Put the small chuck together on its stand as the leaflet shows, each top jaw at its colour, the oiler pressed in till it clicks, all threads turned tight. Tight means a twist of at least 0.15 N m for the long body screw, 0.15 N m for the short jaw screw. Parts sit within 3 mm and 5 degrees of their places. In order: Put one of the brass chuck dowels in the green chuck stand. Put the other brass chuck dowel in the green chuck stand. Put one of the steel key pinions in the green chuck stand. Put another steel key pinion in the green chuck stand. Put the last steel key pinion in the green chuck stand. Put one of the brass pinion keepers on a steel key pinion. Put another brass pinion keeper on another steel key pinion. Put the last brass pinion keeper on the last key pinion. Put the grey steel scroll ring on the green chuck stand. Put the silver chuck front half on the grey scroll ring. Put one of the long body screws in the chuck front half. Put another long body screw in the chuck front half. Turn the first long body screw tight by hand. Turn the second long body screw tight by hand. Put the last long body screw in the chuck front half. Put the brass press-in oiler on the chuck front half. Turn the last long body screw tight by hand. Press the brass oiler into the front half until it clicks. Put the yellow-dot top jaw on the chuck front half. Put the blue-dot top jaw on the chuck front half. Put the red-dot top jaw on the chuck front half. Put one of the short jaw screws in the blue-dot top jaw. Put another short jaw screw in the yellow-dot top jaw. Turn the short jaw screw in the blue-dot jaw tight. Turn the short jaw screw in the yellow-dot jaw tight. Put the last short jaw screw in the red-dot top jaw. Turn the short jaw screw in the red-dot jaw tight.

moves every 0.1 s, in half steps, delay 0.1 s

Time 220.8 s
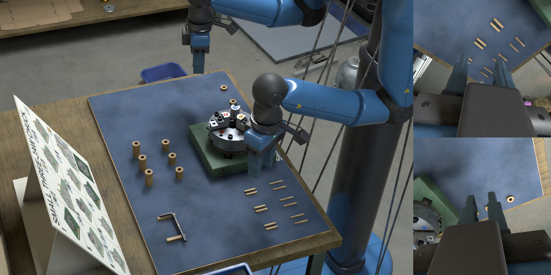C541 R506777638500600499494501600020e580740660 L543777540500600500564500577040e617740559

hold
hold
hold
hold
hold
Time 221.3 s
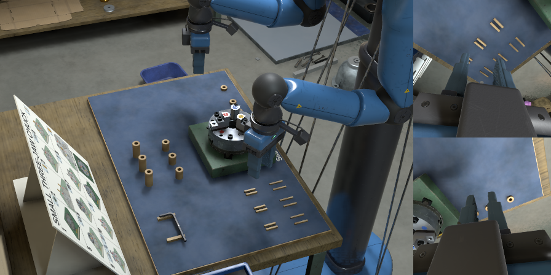C541 R506777638500600500494500600020e580740660 L543777540500600500564500577040e617740559

hold
hold
hold
hold
hold
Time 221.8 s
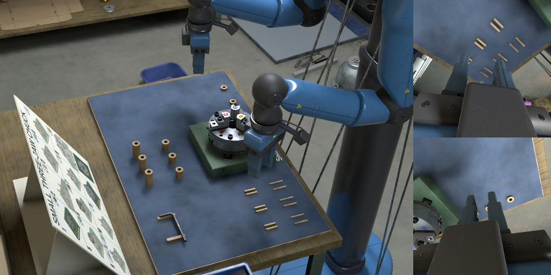C541 R506777638500600500494500600020e580740660 L543777540500600500564500577040e617740559

done
